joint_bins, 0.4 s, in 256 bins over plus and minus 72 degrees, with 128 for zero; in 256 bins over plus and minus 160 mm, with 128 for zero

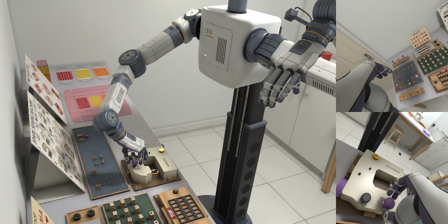R joints 64 5 -91 51 107 -84 -115, 491 6 82, 1 1 -100, -91 41 -1, 30, tips 15 24 125, 24 69 125, 6 69 126, -10 40 66, -22 39 59. L joints -49 74 100 122 96 -102 17, 320 473 535, 0 0 -100, -100 0 0, 96, tips 15 12 123, 21 -106 124, 4 -106 125, -13 -107 122, -28 -104 102. Torso joints 835. Base. Camera 939 921 859, -48 -74 -48, -85 53 4

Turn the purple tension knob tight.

132 106 112 111 108 103 61 81 128 128 128 128 128 128 128 128 128 128 128 128 128 128 128 128 128 128 128 128 128 128 255 128 128 128 128 128 128 128 128 128 128 128 128 128 128 128 128 128 128 128
